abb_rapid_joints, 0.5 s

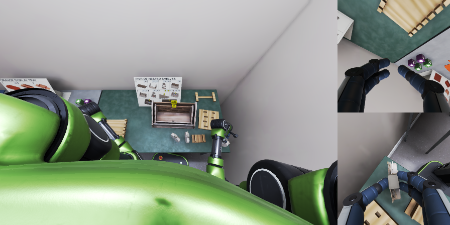R joints 3 -14 105 -45 -74 -149, 353 -363 179, -32 -38 -87, -78 63 2, 13, tips 0 -15 145, 12 14 147, -12 15 146. L joints 55 -12 126 -29 -80 -92, 301 573 317, 45 30 -84, -68 73 -11, 14, tips 0 16 145, 12 -16 147, -12 -15 147. Torso joints 838. Base. Camera 91 14 1021, 41 9 -91, 21 -98 0
T_ROB_R: MoveAbsJ [2.7,-13.8,104.6,-45.0,-74.0,-148.8], vmax, fine, tool0;
T_ROB_R: g_MoveTo 12.6;
T_ROB_R: Set_thumb [0.0,-15.3,144.6];
T_ROB_R: Set_index [11.5,14.1,146.6];
T_ROB_R: Set_middle [-11.5,14.8,146.3];
T_ROB_L: MoveAbsJ [54.5,-11.8,126.4,-28.7,-80.1,-92.0], vmax, fine, tool0;
T_ROB_L: g_MoveTo 14.1;
T_ROB_L: Set_thumb [0.0,16.1,145.4];
T_ROB_L: Set_index [11.5,-15.5,146.8];
T_ROB_L: Set_middle [-11.5,-14.6,146.6];
Set_torso [837.7];
Set_base [0.0,0.0,0.0];

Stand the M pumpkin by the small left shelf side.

T_ROB_R: MoveAbsJ [3.2,-13.6,104.4,-44.8,-73.7,-149.3], vmax, fine, tool0;
T_ROB_R: g_MoveTo 0.0;
T_ROB_R: Set_thumb [0.0,-0.1,137.7];
T_ROB_R: Set_index [11.5,0.7,141.2];
T_ROB_R: Set_middle [-11.5,3.2,141.7];
T_ROB_L: MoveAbsJ [54.0,-12.1,126.9,-29.1,-80.3,-91.6], vmax, fine, tool0;
T_ROB_L: g_MoveTo 14.5;
T_ROB_L: Set_thumb [0.0,15.8,145.4];
T_ROB_L: Set_middle [-11.5,-14.9,147.1];
Set_base [7.1,-18.9,3.6];
